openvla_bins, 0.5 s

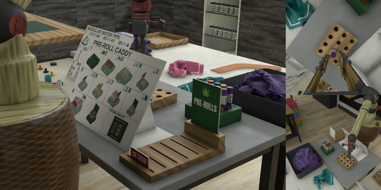R -8 -124 1628, 0 94 34, -13 34 -93, 34. Base. Camera 598, 0 -94 -35

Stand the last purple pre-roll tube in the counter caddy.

128 138 131 128 128 128 66 128 128 128
